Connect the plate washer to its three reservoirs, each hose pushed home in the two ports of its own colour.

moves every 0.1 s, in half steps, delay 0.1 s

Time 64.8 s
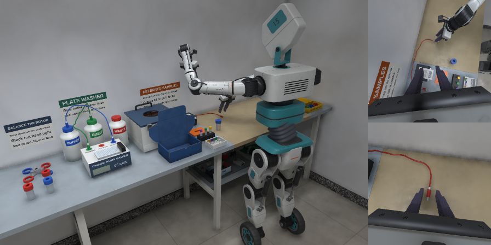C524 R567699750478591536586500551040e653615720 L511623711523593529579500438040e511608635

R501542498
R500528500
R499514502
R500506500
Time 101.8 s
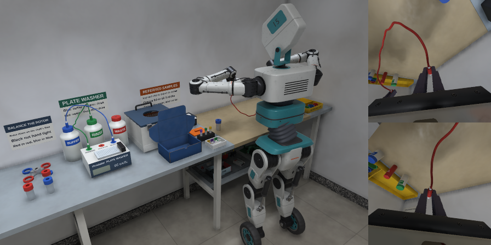C524 R651650756505581558400501508014e722586727 L582650724515578561403500524014e512609638

R466434534 L497434519503492500500
R472458526 L500458513
R486480517502500501500 L502478507
hold
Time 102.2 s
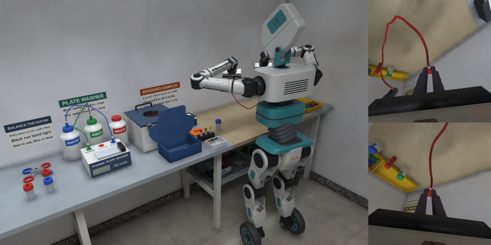C524 R644635764509579561401501514014e713578728 L581635728511577563401500517014e514602644

hold
R500500500
hold
B500500501
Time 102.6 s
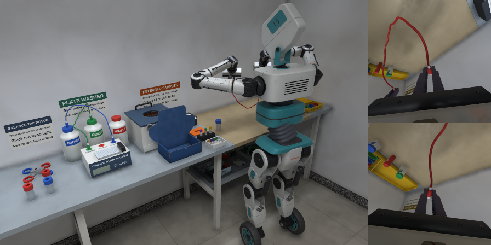C524 R644634764509579561401500514014e713578728 L581634728511577563402500517014e514602644

B498500506
B496500512
L498500499 B494500518
B493500524
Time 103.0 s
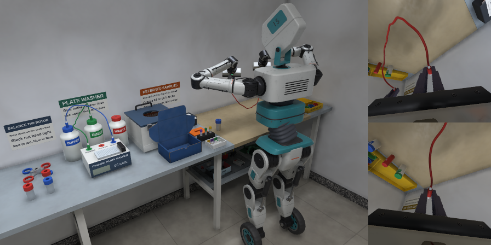C524 R641635764508579561401500512014e711578728 L580634727510577564401500516014e514602641

R498500499 L498500499 B491500531
B489499536
B487499542
R500498500 B486499547
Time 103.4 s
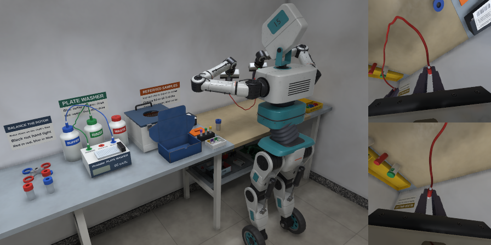C524 R630635759502579562400500503014e703578730 L572634716504577564400500507014e515602625

L498500499 B485500552
R498500499 B483499557
R498500499 B482499561
L501498498 B481499565
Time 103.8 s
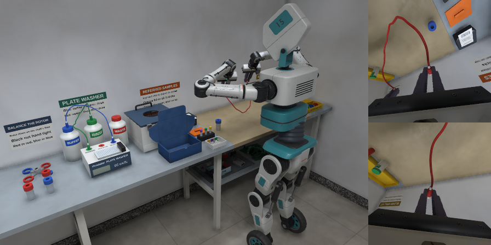C524 R611635749492579561401500487014e688578732 L561634697494577564400500491014e519602597

Le500494497 B479499569
B478498573
B478498575
B477498577
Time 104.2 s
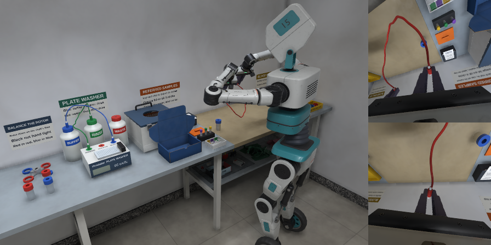C524 R589635730480579558406500466014e668578730 L551634669480576561405500470014e532601563

R500500500499498502500 B476499580
B476499582
B475498582
R498500499 L500500500 B475498583
